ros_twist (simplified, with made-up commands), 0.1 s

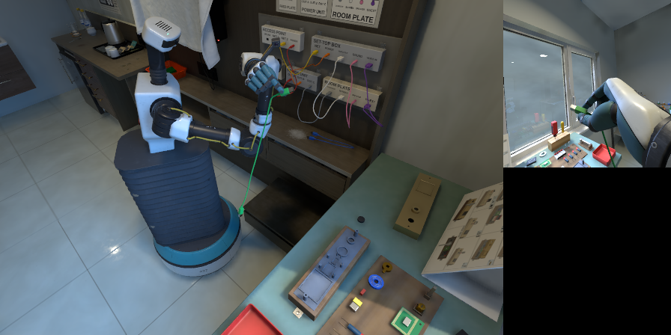R 417 -475 1287, 37 -85 -37, -51 -52 69, 2, tips 17 34 124, 16 56 126, 7 45 64, -10 43 57, -22 41 52. Base. Camera 207 -1123 1643, 12 72 -68, 97 -23 -7

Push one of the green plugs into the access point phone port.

twist: {linear: {x: 0.000, y: 0.000, z: 0.000}, angular: {x: 0.00, y: 0.00, z: 0.00}}
gripper: {position: 0.000}
thumb: {thumb_x: 0.000, thumb_y: 0.000, thumb_z: 0.000}
index: {index_x: 0.000, index_y: 0.000, index_z: 0.000}
middle: {middle_x: 0.000, middle_y: 0.000, middle_z: 0.000}
ring: {ring_x: 0.000, ring_y: 0.000, ring_z: 0.000}
little: {little_x: 0.000, little_y: 0.000, little_z: 0.000}
cmd_vel: {linear: {x: 0.000, y: 0.000}, angular: {z: 0.00}}
